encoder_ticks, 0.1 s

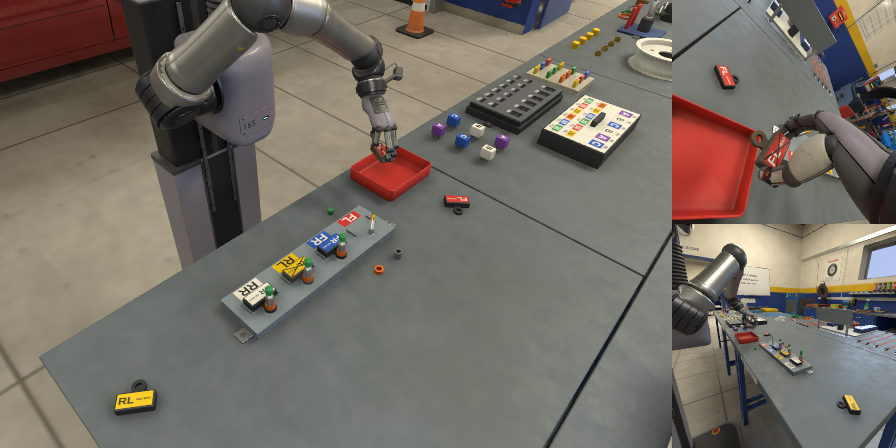R joints 140 -14 70 103 107 78 -50, 350 160 964, 0 -1 -100, 91 -42 1, 52, tips 12 9 105, 20 73 105, 5 73 105, -9 36 48. Torso joints 715. Base. Camera 852 -548 1524, -49 55 -68, 72 69 4
3646,1885,2840,3221,3262,2931,1482,52,12,9,105,20,73,105,5,73,105,-9,36,48,715,0,0,2048

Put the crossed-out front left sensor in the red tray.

3602,1905,2833,3304,3104,2815,1410,37,13,20,104,20,70,106,5,66,104,-9,35,48,714,0,0,2048
